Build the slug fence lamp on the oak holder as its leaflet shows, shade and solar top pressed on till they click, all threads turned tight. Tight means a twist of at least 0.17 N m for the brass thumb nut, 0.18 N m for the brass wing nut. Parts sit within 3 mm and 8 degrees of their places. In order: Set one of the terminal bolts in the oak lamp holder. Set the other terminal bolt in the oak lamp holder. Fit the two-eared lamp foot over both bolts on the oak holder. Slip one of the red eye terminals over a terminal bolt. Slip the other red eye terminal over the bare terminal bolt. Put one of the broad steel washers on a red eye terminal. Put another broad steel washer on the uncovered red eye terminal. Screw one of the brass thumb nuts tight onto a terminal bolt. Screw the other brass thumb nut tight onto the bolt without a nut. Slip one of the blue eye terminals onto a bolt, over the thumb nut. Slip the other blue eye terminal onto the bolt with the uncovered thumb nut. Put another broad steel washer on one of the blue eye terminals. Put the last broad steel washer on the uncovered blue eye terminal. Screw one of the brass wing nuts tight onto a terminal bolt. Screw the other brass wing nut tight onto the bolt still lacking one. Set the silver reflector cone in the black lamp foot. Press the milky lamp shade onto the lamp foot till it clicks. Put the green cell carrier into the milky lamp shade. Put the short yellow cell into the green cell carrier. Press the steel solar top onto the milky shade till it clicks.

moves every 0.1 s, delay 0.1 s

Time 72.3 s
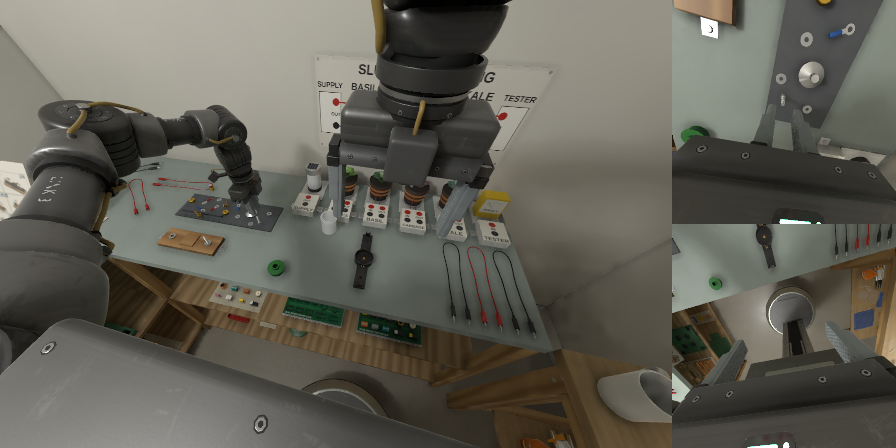C549 R518548297500600500597500475110e578470269 L433636388500600500521500598022e402546339

hold
L499506499
L500513499
L500519499
L500520499
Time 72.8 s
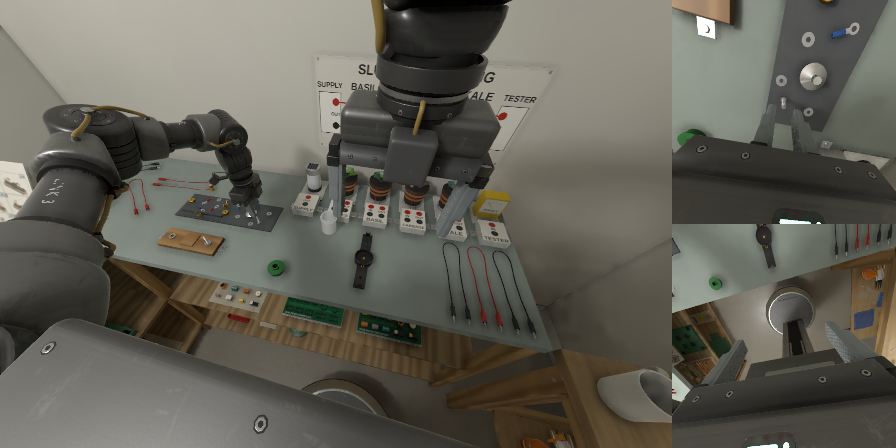C549 R518548297500600500597500475110e578470269 L432640388500600500521500598022e403548340

L500517499
L501512500
hold
L500501499
hold
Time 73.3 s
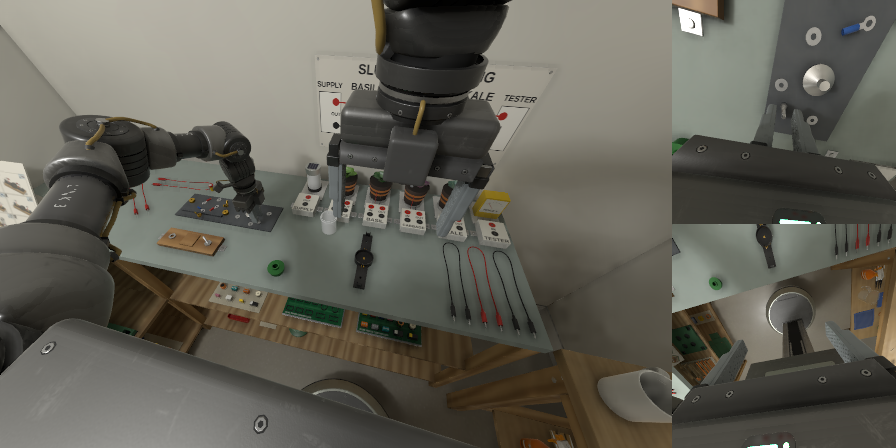C549 R518548297500600500597500475110e578470269 L432646388500600500521500598022e403552340

L500500500500500500478
hold
L500500500
hold
hold
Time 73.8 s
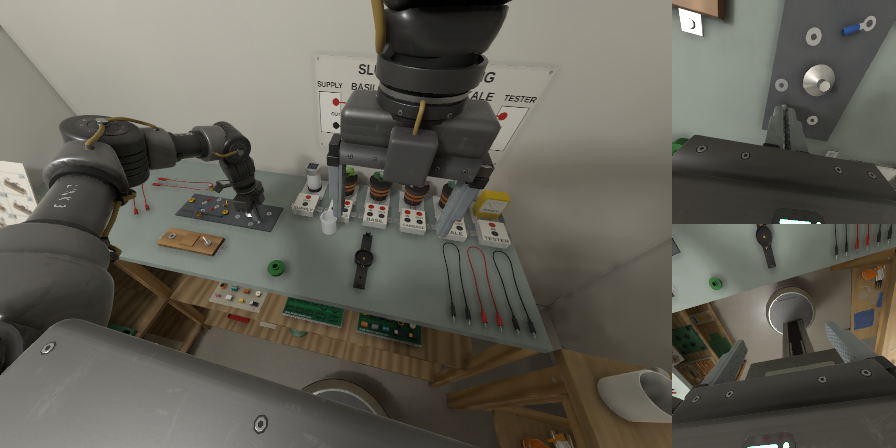C549 R518548297500600500597500475110e578470269 L432646388500600500521500598004e403552340

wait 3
L499497500
L497494499
L490489497500501500500
L481486494500502500500
L469485492500504500500e476485488
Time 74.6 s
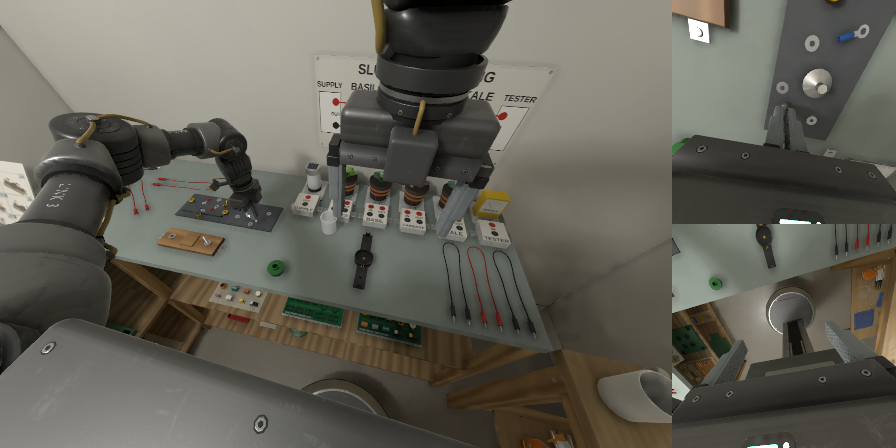C549 R518548297500600500597500475110e578470269 L428642386500600500522500597004e399549338

L458486489500505500500e470488483
L448490487499506500500e464492479
L442494484499507500500e462495475
L438497484500508500500
L437500483500508500500
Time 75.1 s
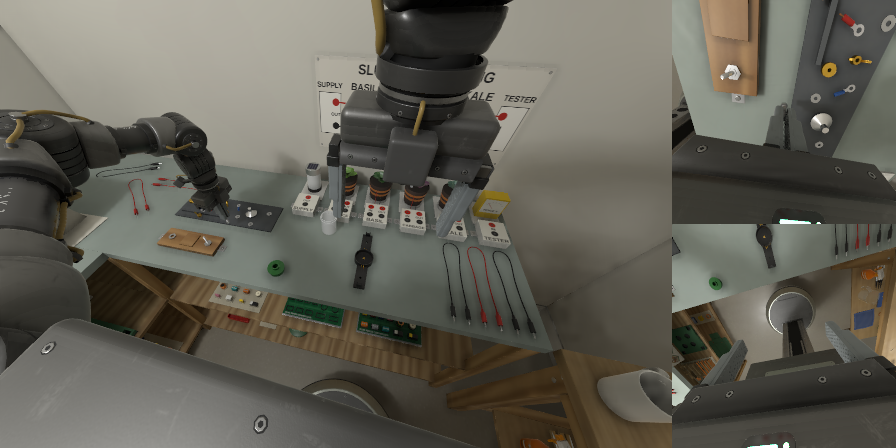C549 R518548297500600500597500475110e578470269 L402637380500600500533500594004e382545327

L438500484500507500500
L439499485500507500500
L443501485500507501500
L450502486500506501500
L460503489500504501500
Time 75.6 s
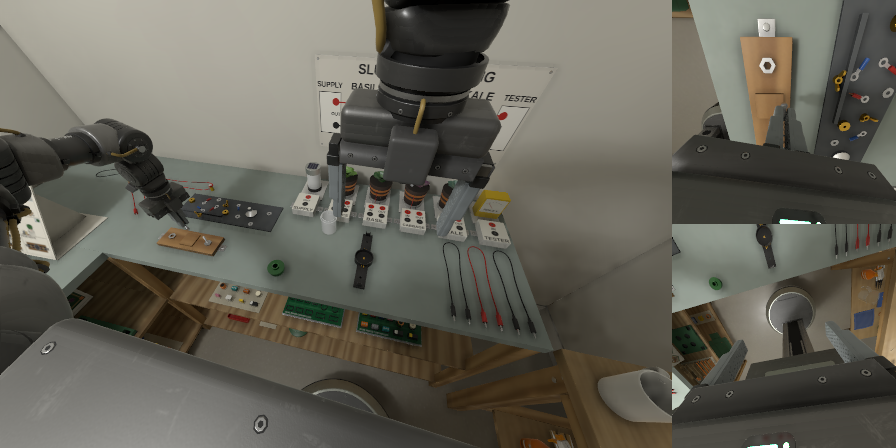C549 R518548297500600500597500475110e578470269 L373638372500600500545500589004e370546316

L470503492500503500500
L482503496500502500500
L490503498
L497502499500501501500
hold
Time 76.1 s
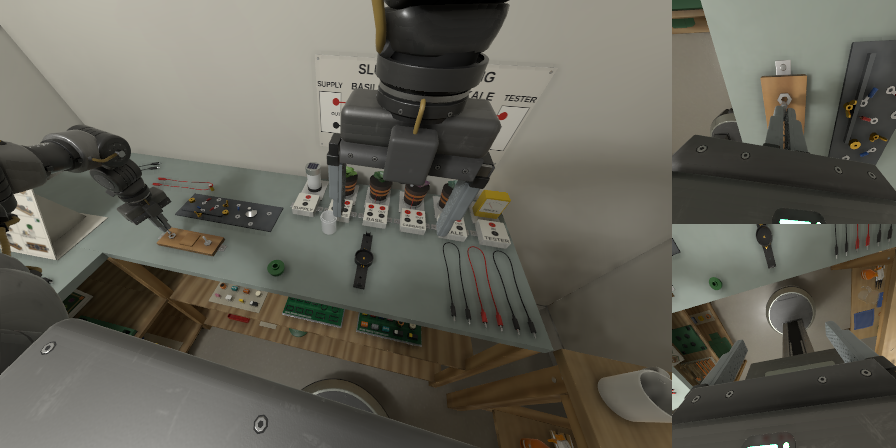C549 R518548297500600500597500475110e578470269 L363639370500600500548500588004e368547313

hold
L500499500
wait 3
L500501500
L499503501
L498504502
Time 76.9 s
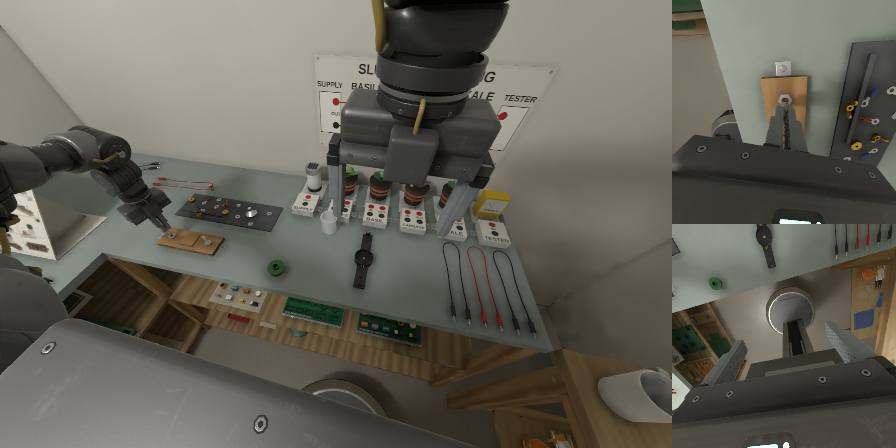C549 R518548297500600500597500475110e578470269 L363640370500600500548500588004e368548314

L498505501500500499500
L499505501
L500505500
L501505500
L500505499
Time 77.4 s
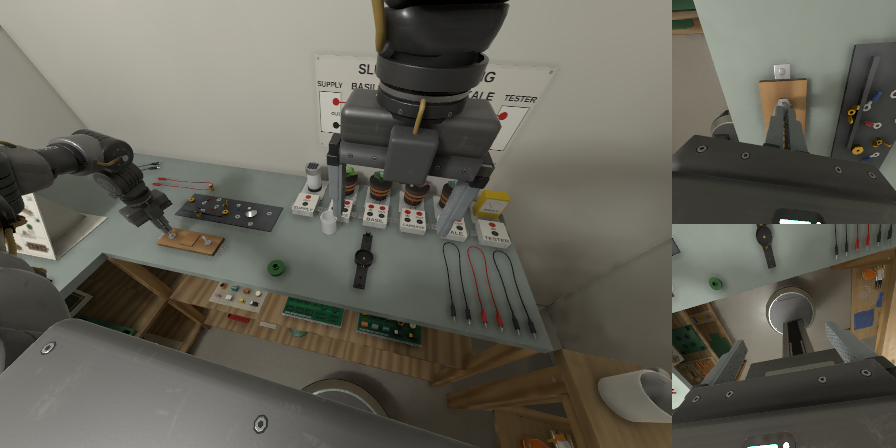C549 R518548297500600500597500475110e578470269 L363643370501600500548500588004e369549314

L500504500
hold
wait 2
L500500500500500500512
hold
hold
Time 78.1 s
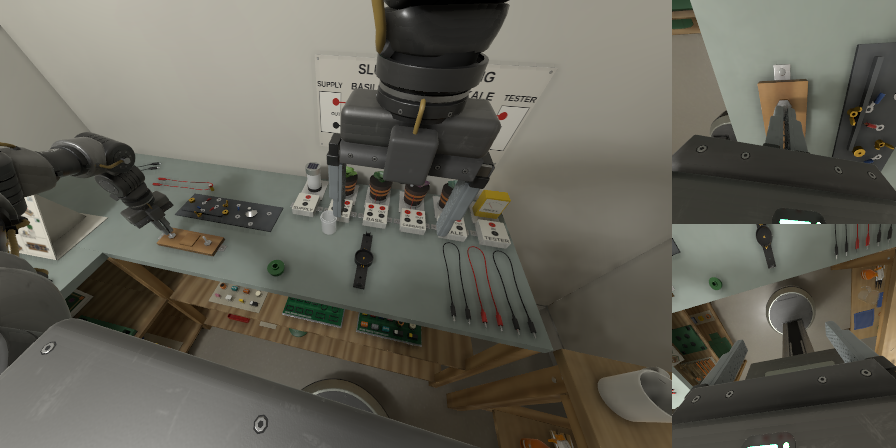C549 R518548297500600500597500475110e578470269 L363644371501600500548500588010e369549315

hold
hold
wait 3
R510504502500505500500 L500489499
R522509505500510500500 L504479499500501500540
R539515509500517500500 L524479497500505500540
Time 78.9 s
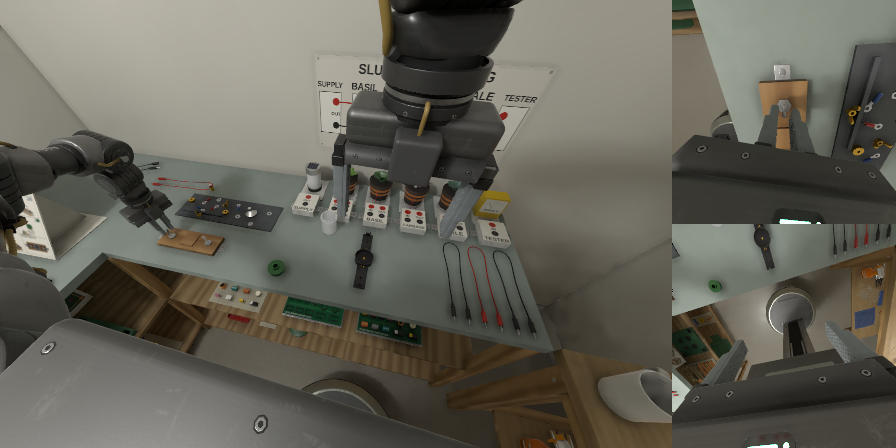C549 R522550298500600500595500469110e582471269 L363640370501600500548500588016e369548314

R552520512500522500500 L546486495500510500540
R560523514500526500500 L561493493500514501540
R563525516500527500500 L567497492500515500540
R562525516500527500500e545518497 L568499492500515500532
R561524515500526500500 L567500492500515500500
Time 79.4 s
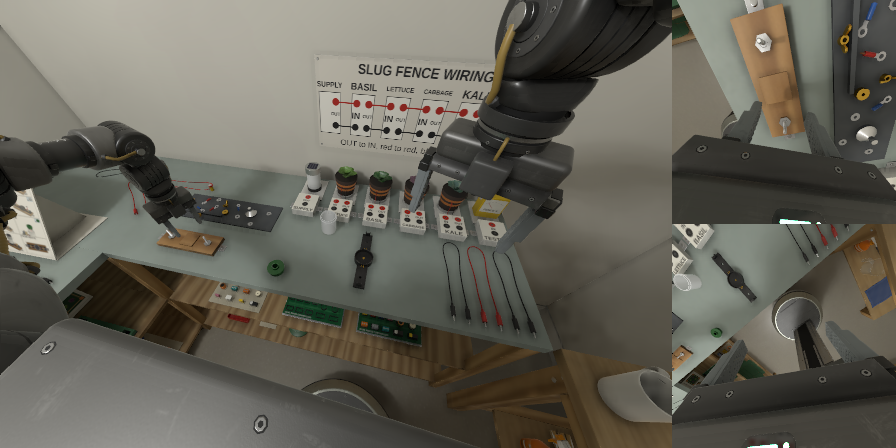C549 R551562305500600500573500431110e604480271 L391636367500600500567500575075e369545315

R562524513500524499500 L567500491499516499500
R563525512500523499500 L568500491499516499500e526494525
R564526510501524499500 L568500492500516499500
R565525507501526500500 L569500492500516500500
R564525500500531500500e538524481 L568500491499515500500
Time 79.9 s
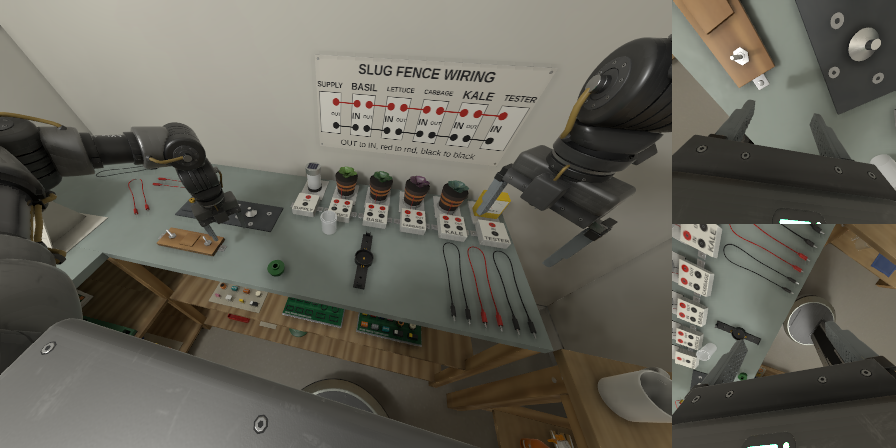C549 R583574310500600500537500407110e626492266 L426636363500600500585500553078e383544327

R562525493500534499500e536523477 L568500491499515500500
R557524484500533499500e535523472 L568499492500516499500
R549521479501527499500 L567500491500516499500
R536518481501520499500 L568499491500516499500
R522515487500512500500 L567500491500515500500e557497520
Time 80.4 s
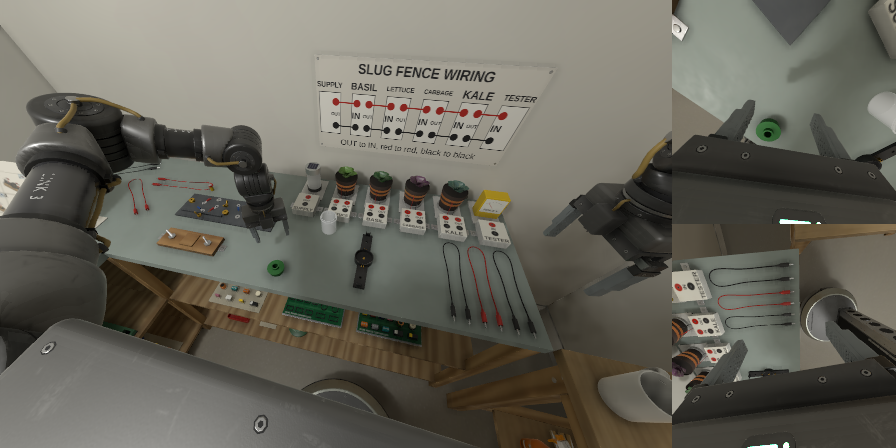C549 R609586303500600501487501401110e642504253 L460636359500600500596500528078e407543341

R510509494 L567500492500515500500
R503503499500502499500 L567500493500515500500
L567499493500516499500
R499500500500500500500 L566500492500516499500
L567500491500516500500
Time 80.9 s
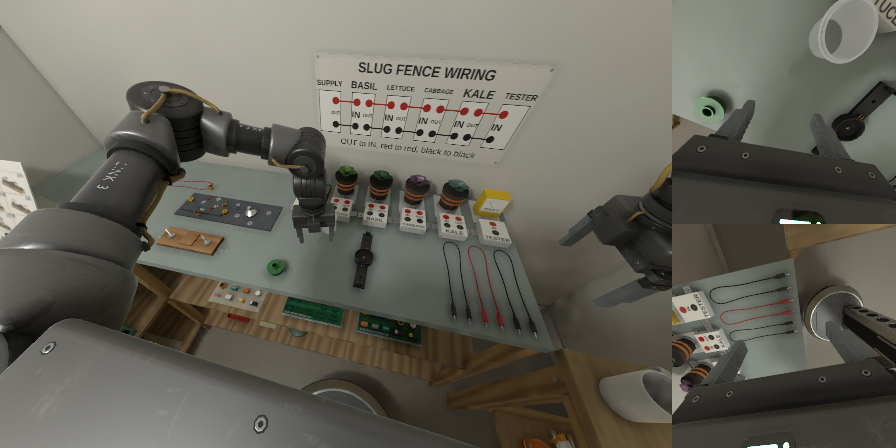C549 R612587302500600500482500402110e644505251 L494635355500600500600500501078e439542347

L567500491500515500500e567498495
L564500492500514500500
L557502493500512499500
L538508495500509499500
L518513498501505499500
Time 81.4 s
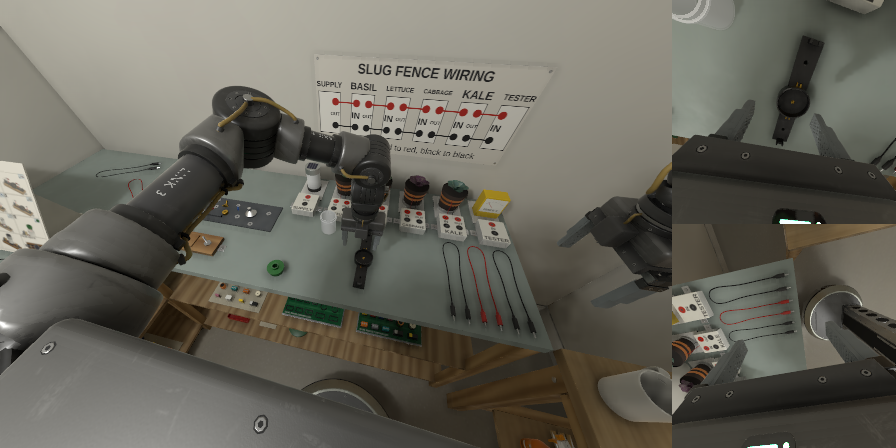C549 R612588302500600500482500402110e644506252 L523637351500600499598500479078e468544343

L505511500
hold
hold
hold
hold
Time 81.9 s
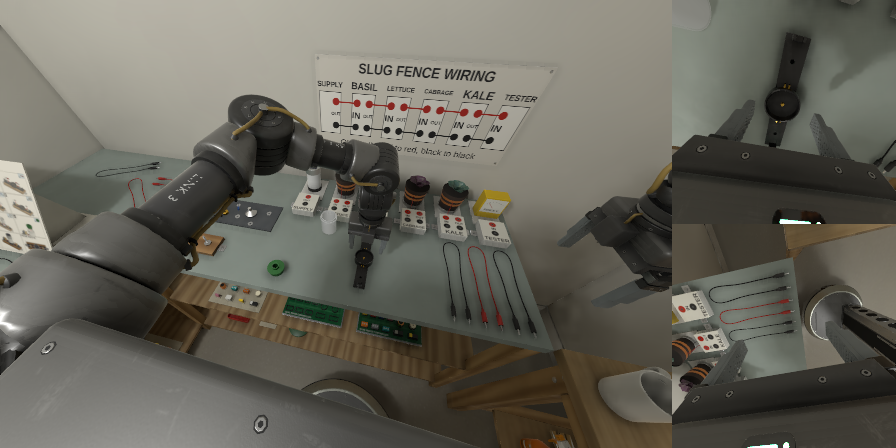C549 R612588302500600500482500402110e644506251 L525640351500600500597500477078e470546343

hold
hold
L498507498
L498516496
L498524495
L499526497
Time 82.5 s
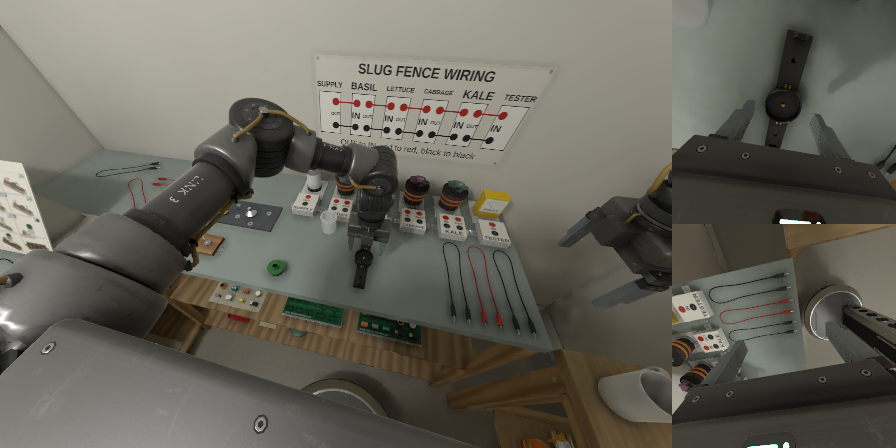C549 R612588302500600500482500402110e644506251 L525644350500600500597500477078e470550343

L499521499
L500515499
L500507499500500500500
hold
hold
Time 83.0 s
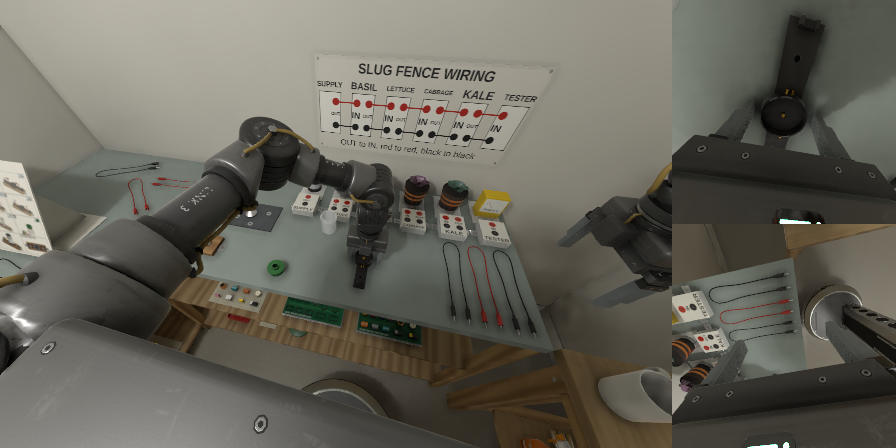C549 R612588302500600500482500402110e644506251 L525652349500600500597500477078e471555342

L500500501500500500460
L500500501500500500460
L500500500500500500460
L499500500500500500460
L499500500500500500460
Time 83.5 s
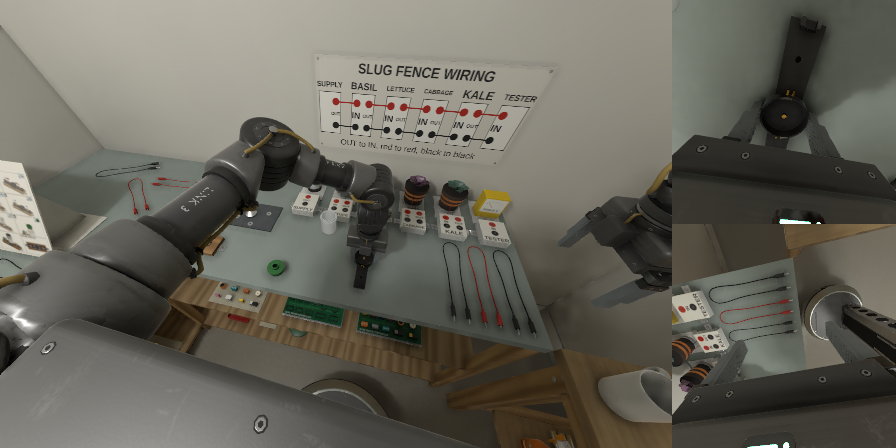C549 R612588302500600500482500402110e644506251 L525652349500600500597500477060e471555342

L499500500500500500490
L500500500500500500490
L500500500500500500490
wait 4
L500497500
L500492500
L498483500500499500500
L494475500500498500500
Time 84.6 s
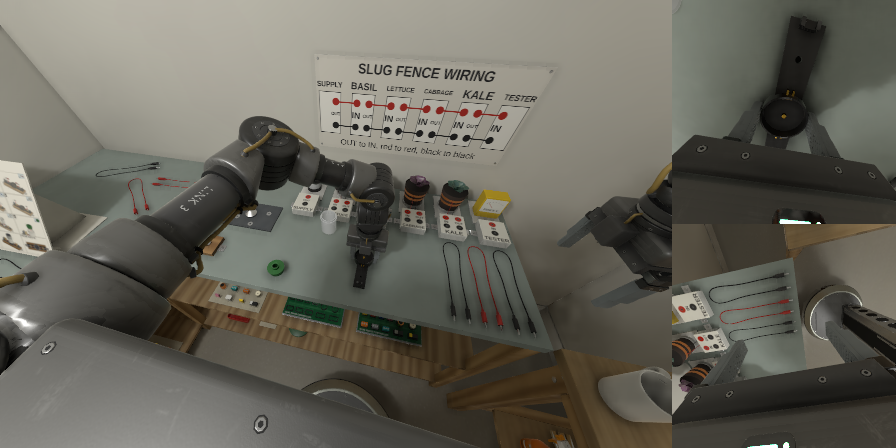C549 R612588302500600500482500402110e644506251 L524650349500600500597500477060e470552343

L487468500500496500500
L477464501500494500500
L465466502500490500500e463470507
L454473502499486500500e458467505
L445482502499483500500
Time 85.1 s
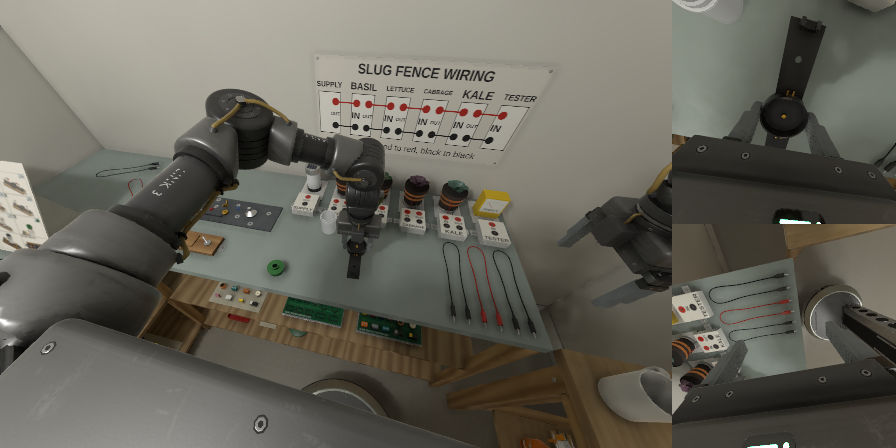C549 R612589302500600500482500402110e644506251 L513635350500600500599500489060e455539346

L439489503499481500500
L435495503499481500500
R499499500 L435498504500481501500
L435499503500481501500
L436499503500481501500e440499488
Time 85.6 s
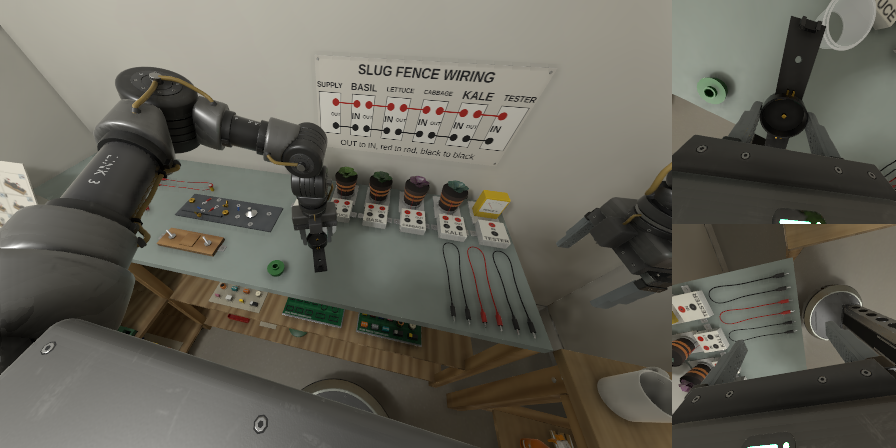C549 R612589302500600500482500402110e645506251 L482631351500600500598500521060e424537345

L435500503500481500500e438498483
L435500503500481500500
L435500503500480500500
L435500503499480501500
L435500503500481501500
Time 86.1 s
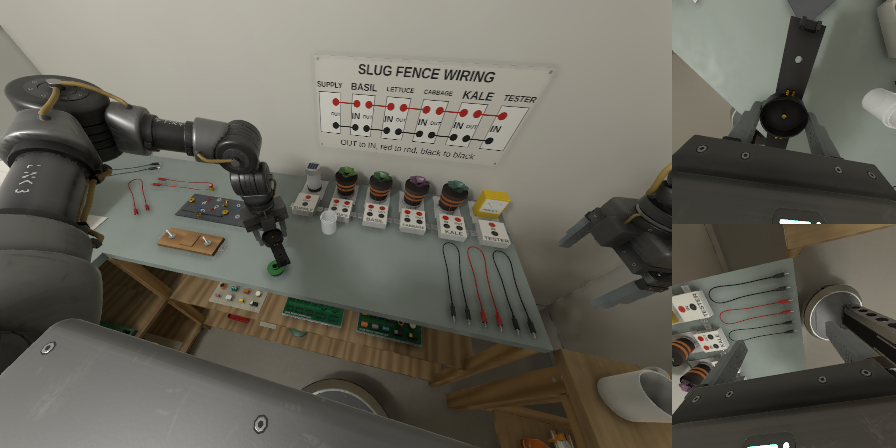C549 R612588302500600500482500402110e645506251 L449631353501600500585500553060e394538334

L435499504500481500500
L436499503500481500500e456503466
L435500503500481500500e460503465
L436500503500481501500e464506466
L435500503500480501500e469507467
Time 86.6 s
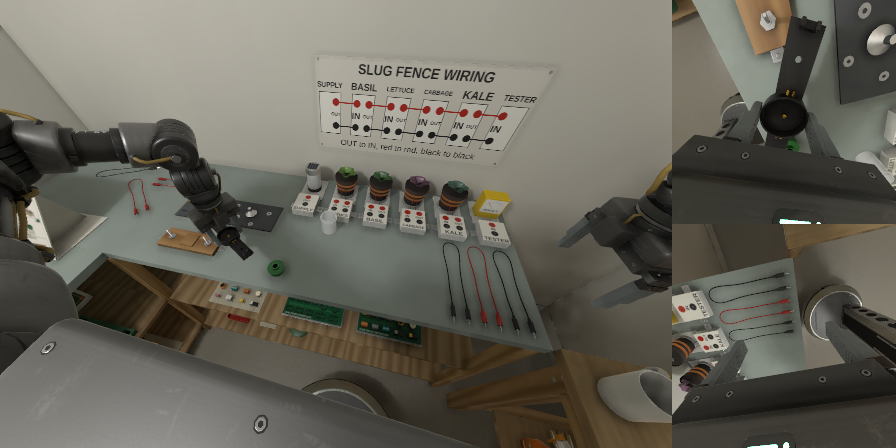C549 R612589302500600500482500402110e645506251 L416631355501600500562500578060e371541317

L437500504500481501500e474506470
L438500504500481501500e478508473
L442500503500483501500e483505477
L448502502500485501500
L461503502500488500500
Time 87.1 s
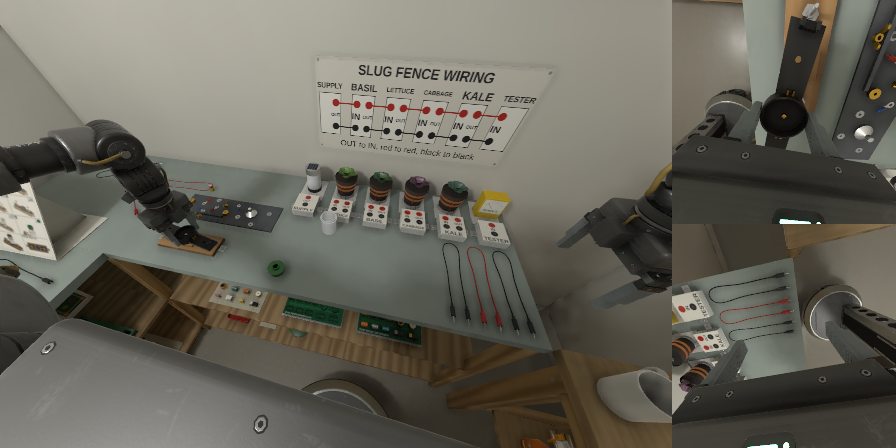C549 R612589302500600500482500402110e645506251 L385631356501600499534500594060e361544304

L471503502500491500500
L483503502501495501500
L491502501501497501500
L497501500
hold
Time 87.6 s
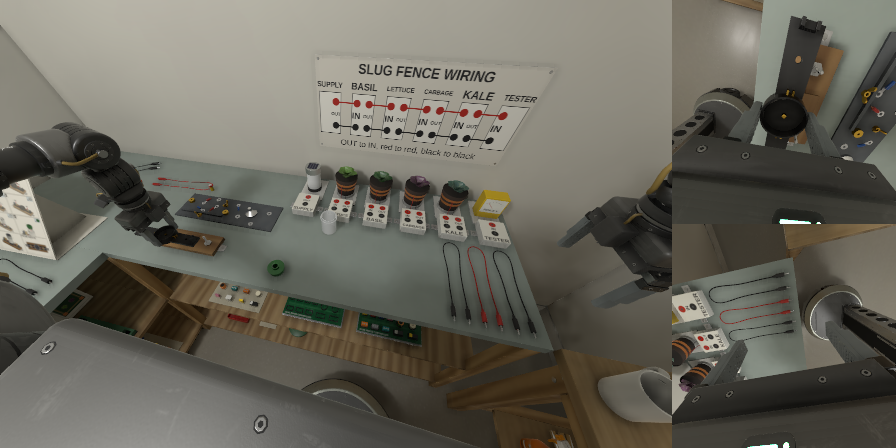C549 R612588302500600500482500402110e644506251 L374632357500600500522500597060e359545301

hold
hold
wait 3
L504503507
L507506514
L511509520
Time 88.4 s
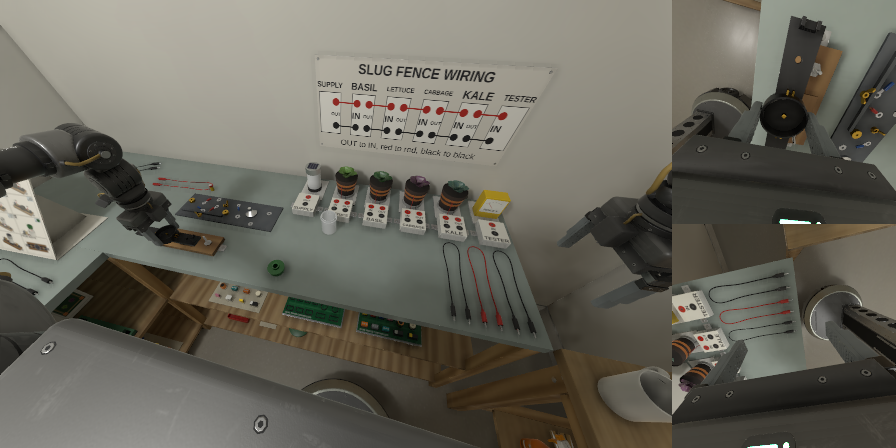C549 R612588302500600500482500402110e645506252 L375634360500600500522500597060e361545305

L512510522
L510510517500499500500
L506508510
L502505504500500500500
hold
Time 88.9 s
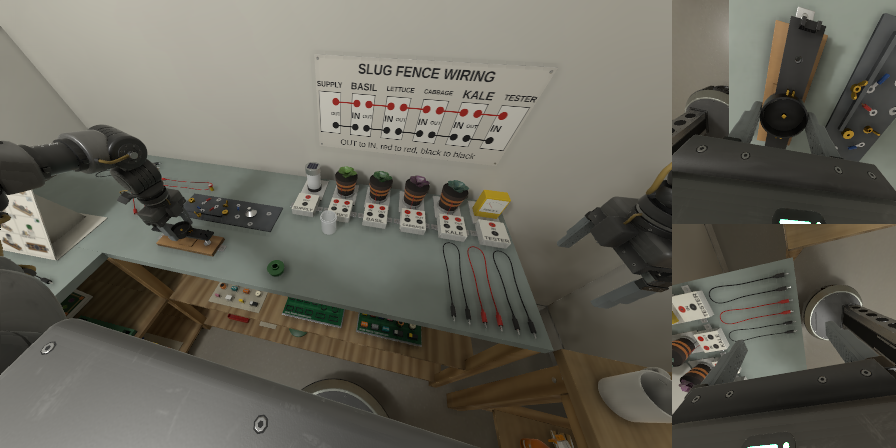C549 R612588302500600500482500402110e644506251 L379638367500600500522500598060e367546312

hold
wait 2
L500501500
L500503500
L500505500
L500505500
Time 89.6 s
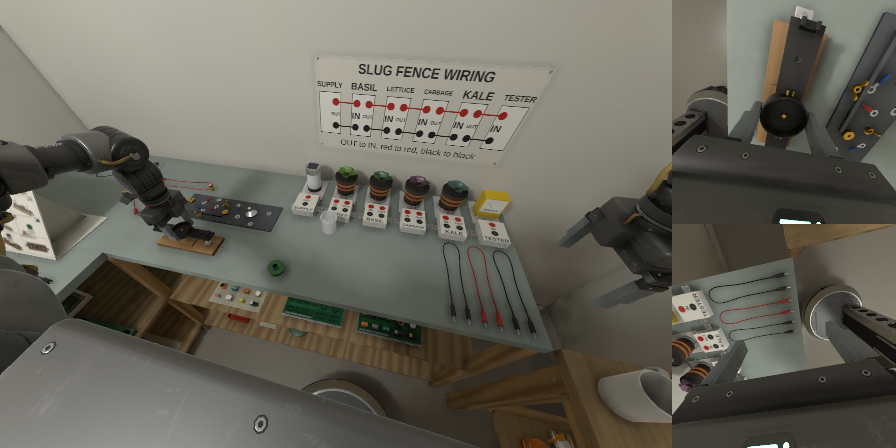C549 R612588302500600500482500402110e644506251 L379639367500600500522500598060e367547313

L501505500
L501505500
L500505499
L500505499
L500505500
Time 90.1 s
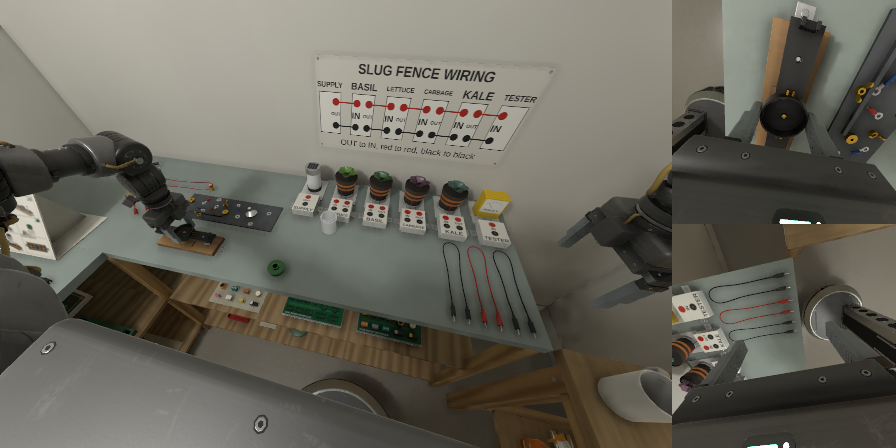C549 R612588302500600500482500402110e644506251 L379642367500600500522500598060e367548313

L500505500
L500505500
L500506500
L500506500
L500505500
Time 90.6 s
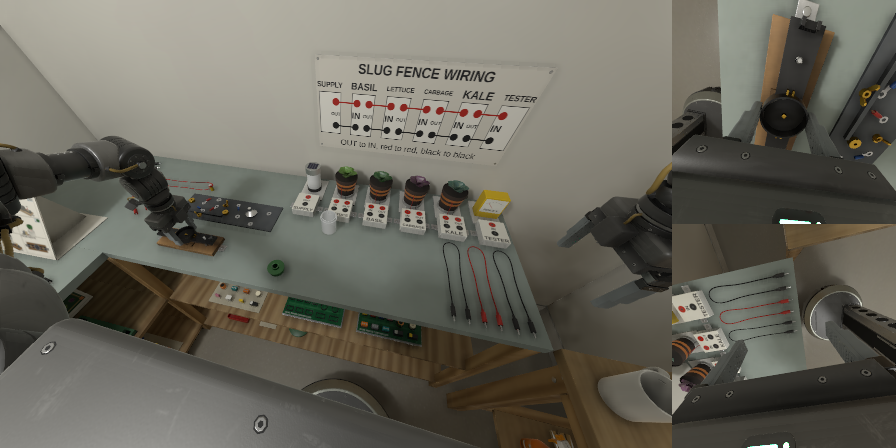C549 R612588302500600500482500402110e644506251 L379645367500600500522500598060e368549314

L500505500
L500505500
L500504499
hold
hold
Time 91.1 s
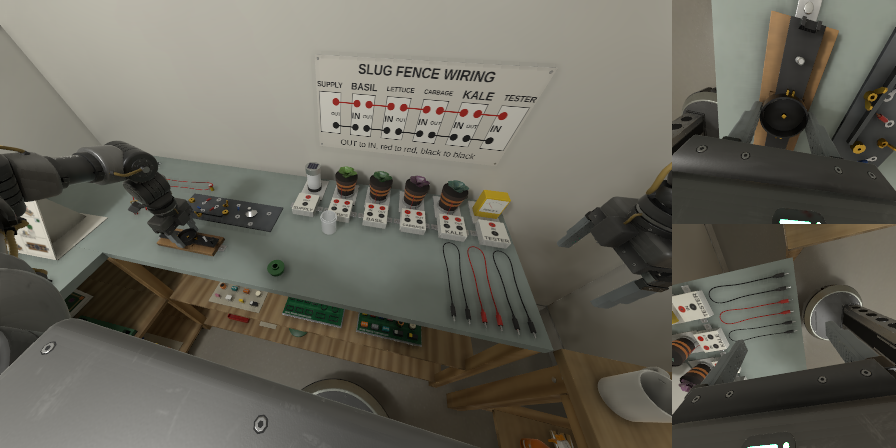C549 R612588302500600500482500402110e644506251 L379648367500600500522500598060e368550314

hold
L500500500500500500513
hold
hold
hold
hold
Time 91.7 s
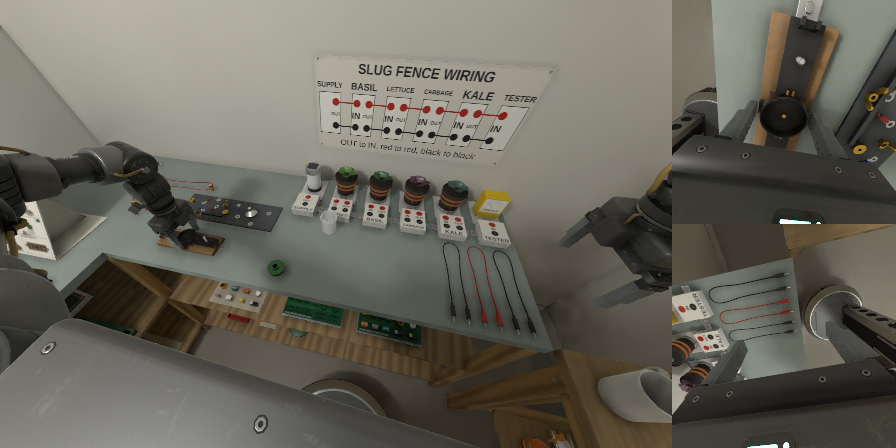C549 R612588302500600500482500402110e644506251 L379648367500600500522500598073e368550314

hold
L501490500
L502478500
L506463499e496482494
L513454498
L527452497
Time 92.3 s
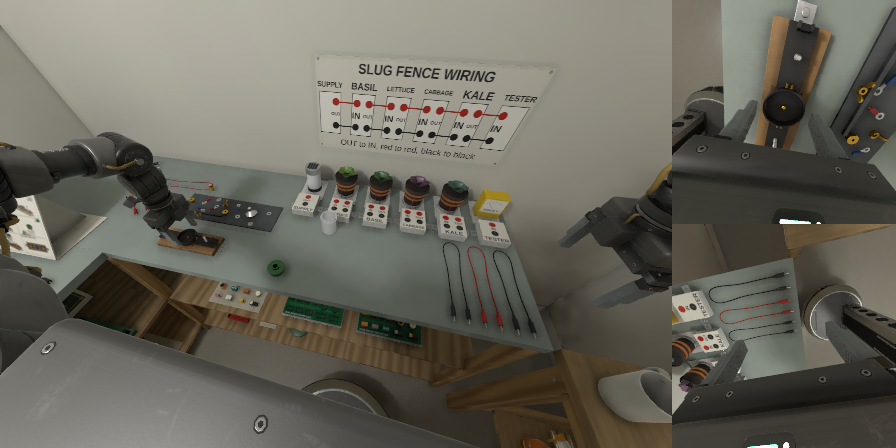C549 R612588302500600500482500402110e645506251 L381637367500600500522500598073e367544312

L542458496
L554473496500500500500e513480512
L560487495e519481518
L559497494
L554500495
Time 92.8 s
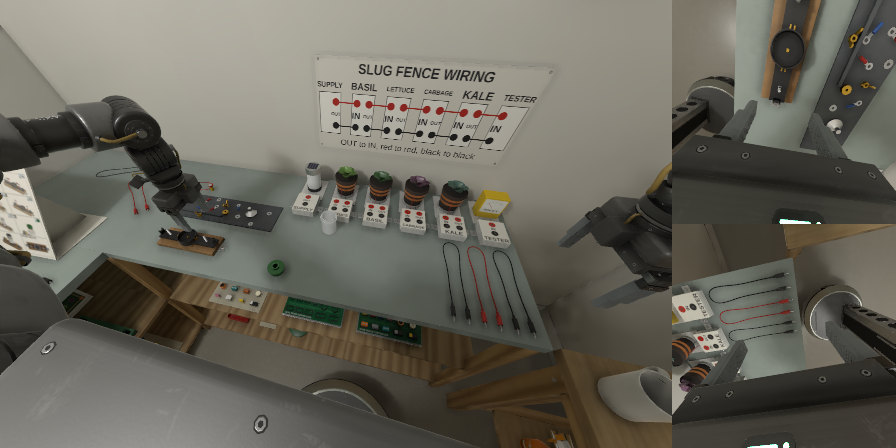C549 R612588302500600500482500402110e644506251 L404623365500600501522500598073e373536318

L540504496
L525507497
L512506498
hold
hold
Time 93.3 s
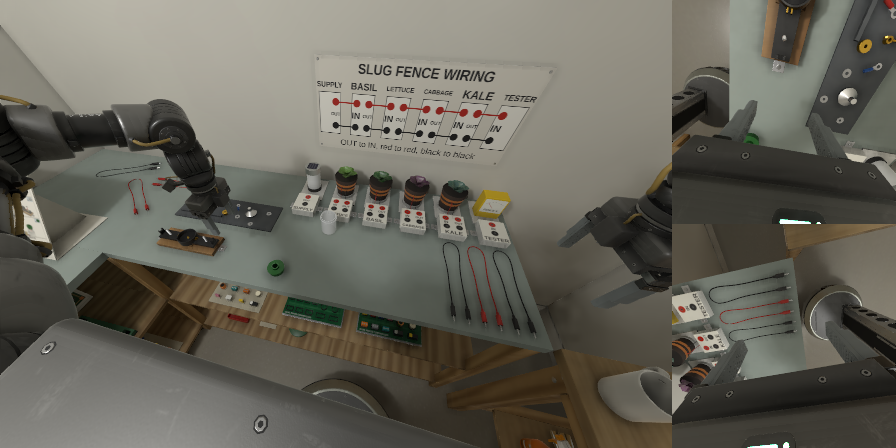C549 R612588302500600500482500402110e644506251 L419625363500600500522500598073e378536323

hold
hold
B500500496
B500500490
L500500500 B500500483
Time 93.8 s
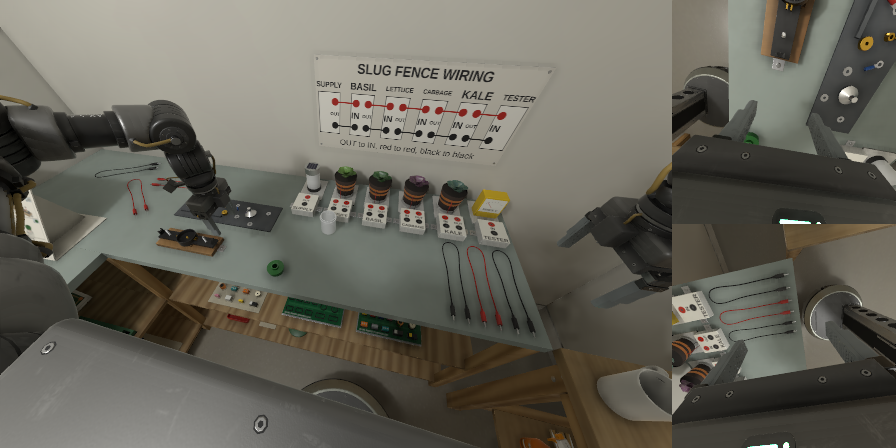C549 R612588302500600500482500402110e645506251 L419625363500600500522500598073e379536323

B500500476
R501500499 L501500500 B500500468
B500500461
R501500499 L501499500 B500500456
L501499500 B500500451
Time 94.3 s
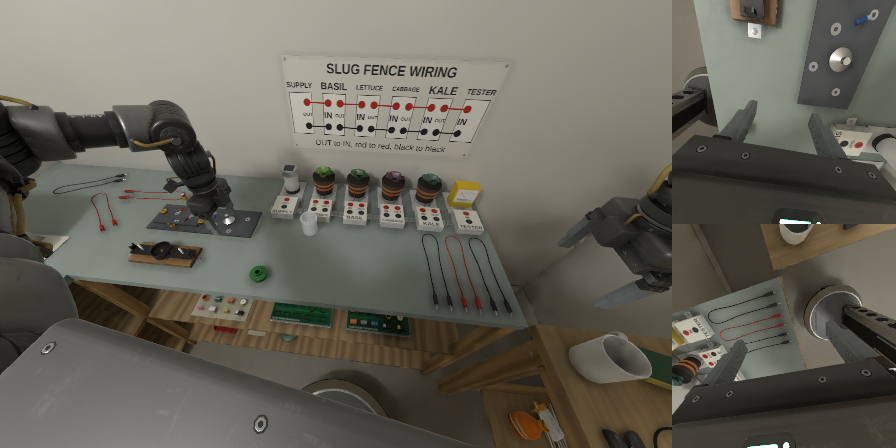C549 R612588302500600500482500402110e644506251 L419625363500600500522500598073e378536323

R501500499 B500500445
L501500500 B500500439
B500500435
B500500430
L501499500 B500500427
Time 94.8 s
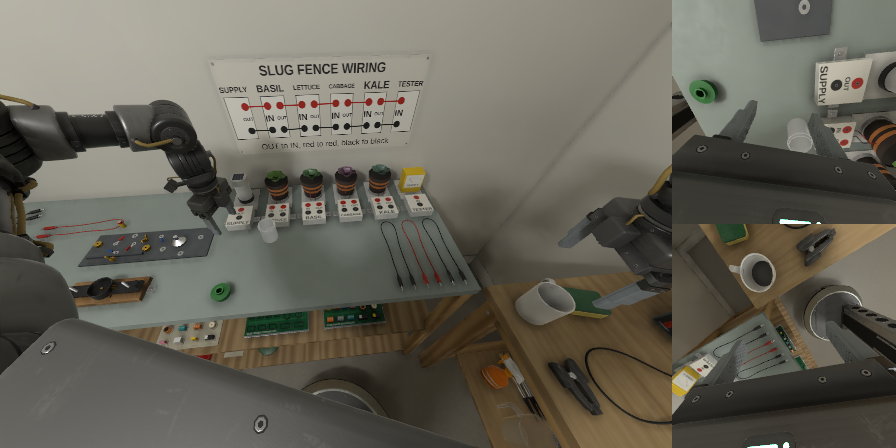C549 R612588301500600500482500402110e645506251 L420625363500600500522500598073e379536323

B500500423
B500500421
R500500499 B500500418
B500500417
B500500416
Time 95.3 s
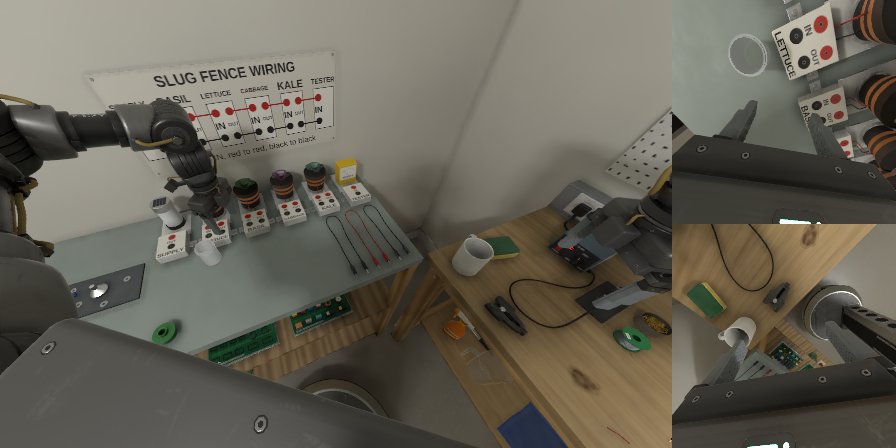C549 R612588301500600500482500402110e645506251 L420625363500600500522500598073e379536323

B500500417
L500500500 B500500415
B500500417
B500500419
B500500422
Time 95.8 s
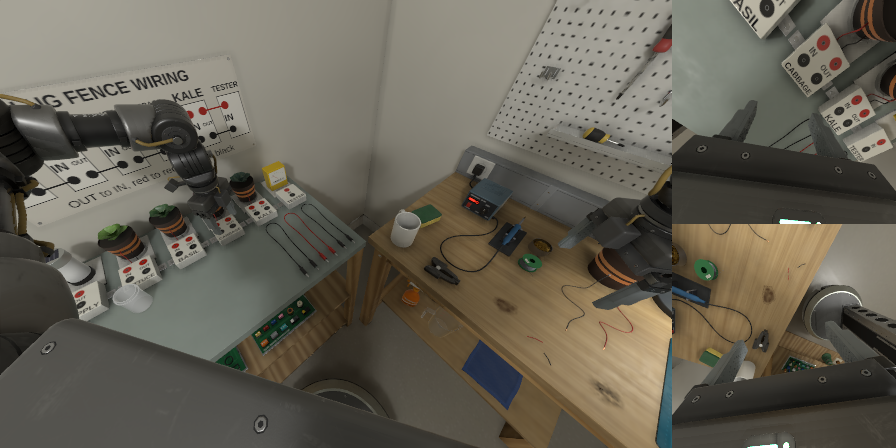C549 R612588301500600500482500402110e645506251 L420625364500600500522500598073e379536323

B500500424
L499500499 B500500427
B500500431
B500500435
B500500440
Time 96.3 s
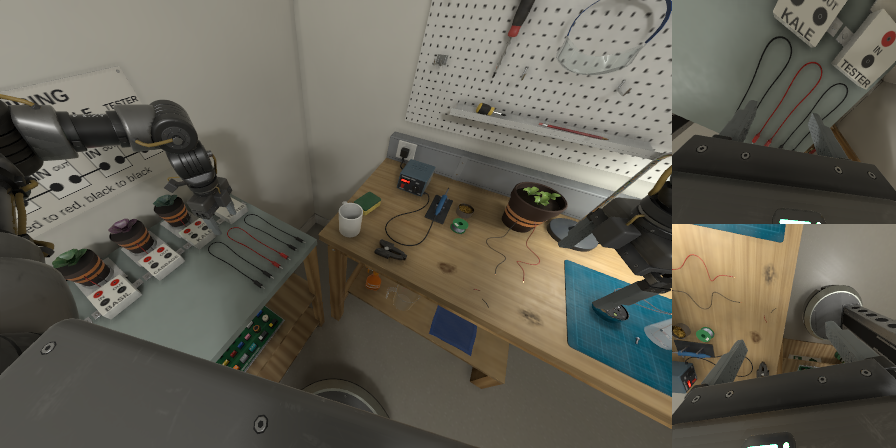C549 R612588301500600500482500402110e645506251 L420625363500600500522500598073e379536323

B500500446
B500500451
B500500457
R499499501 L499500499 B500500464
B500500471
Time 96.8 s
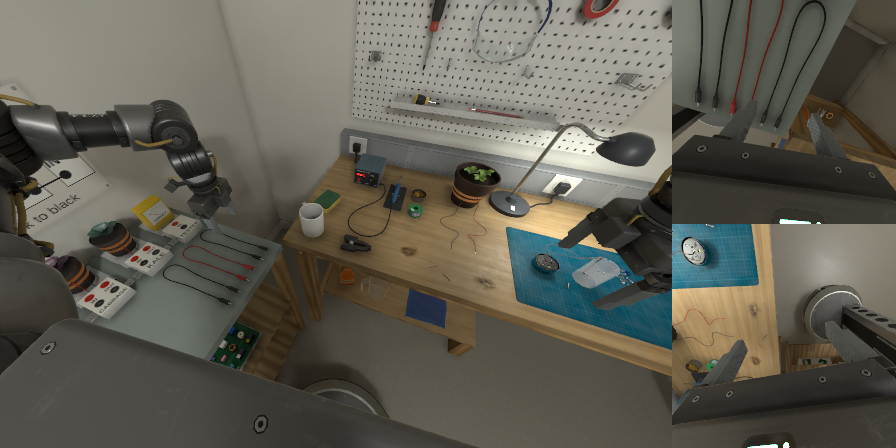C549 R612588302500600500482500402110e644506251 L420625363500600500522500598073e379536323

L498500500 B500500477
R499500500 B500500484
L498500499 B500500491
L499500499 B498500496
B490500491
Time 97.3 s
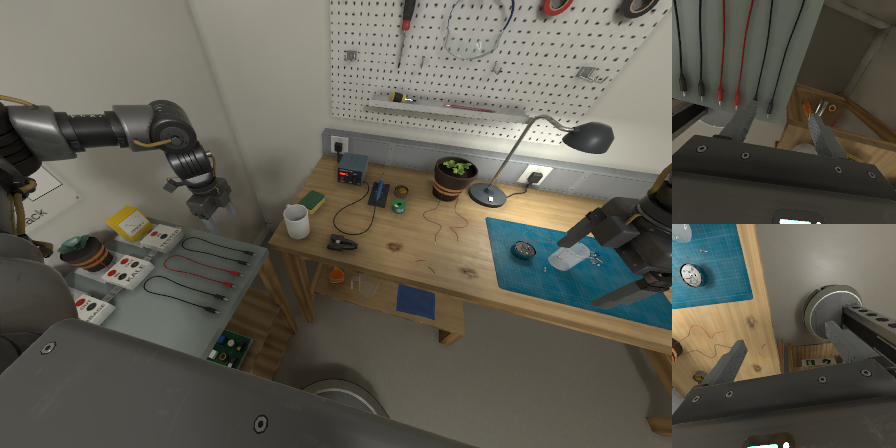C549 R612588302500600500482500402110e644506251 L419625363500600500522500598073e378536323

B477500480
L501498497 B465501468
B454502458
L502496496 B446502452
B439503447
